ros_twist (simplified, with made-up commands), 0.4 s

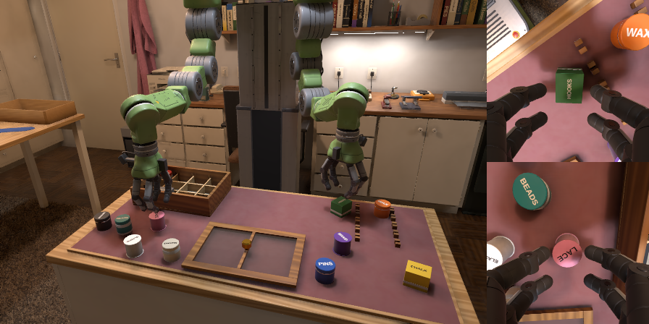R 623 -146 912, -1 0 -100, -100 2 1, 37, tips 19 -26 146, 18 26 147, -18 26 147, -18 -26 146. L 419 341 914, 0 -1 -100, 57 82 -1, 47, tips 18 32 146, 18 -31 146, -18 -31 147, -18 32 147. Base. Camera 1302 341 1374, -87 -29 -40, -30 95 -3

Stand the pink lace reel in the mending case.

right_twist: {linear: {x: 0.000, y: 0.000, z: 0.000}, angular: {x: 0.00, y: 0.00, z: 0.00}}
right_gripper: {position: 0.037}
right_thumb: {thumb_x: 0.000, thumb_y: 0.000, thumb_z: 0.000}
right_index: {index_x: 0.000, index_y: 0.000, index_z: 0.000}
right_middle: {middle_x: 0.000, middle_y: 0.000, middle_z: 0.000}
right_ring: {ring_x: 0.000, ring_y: 0.000, ring_z: 0.000}
left_twist: {linear: {x: -0.001, y: 0.002, z: 0.000}, angular: {x: 0.01, y: 0.00, z: -0.02}}
left_gripper: {position: 0.047}
left_thumb: {thumb_x: 0.000, thumb_y: 0.000, thumb_z: 0.000}
left_index: {index_x: 0.000, index_y: 0.000, index_z: 0.000}
left_middle: {middle_x: 0.000, middle_y: 0.000, middle_z: 0.000}
left_ring: {ring_x: 0.000, ring_y: 0.000, ring_z: 0.000}
cmd_vel: {linear: {x: 0.000, y: 0.000}, angular: {z: 0.000}}
